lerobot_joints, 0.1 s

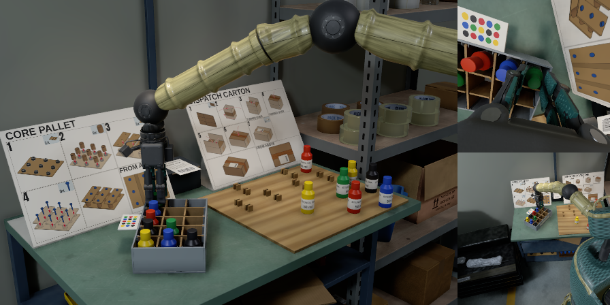R joints 106 -3 6 46 -6 -61 -14, 1009 -139 93, -1 0 -100, 36 -93 0, 36. Torso joints 731. Base. Camera 368 1042 670, 33 -88 -33, -94 -35 0
{"j1.pos": 106.4, "j2.pos": -3.0, "j3.pos": 6.0, "j4.pos": 46.1, "j5.pos": -5.7, "j6.pos": -60.9, "j7.pos": -14.0, "grip.pos": 32, "t1.pos": 730.7, "forward.pos": 0.0, "left.pos": 0.0, "turn_left.pos": 0.0}

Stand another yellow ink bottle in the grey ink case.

{"j1.pos": 106.4, "j2.pos": -3.0, "j3.pos": 6.0, "j4.pos": 46.1, "j5.pos": -5.7, "j6.pos": -60.9, "j7.pos": -14.0, "grip.pos": 32, "t1.pos": 730.7, "forward.pos": 0.1, "left.pos": 0.0, "turn_left.pos": 0.0}
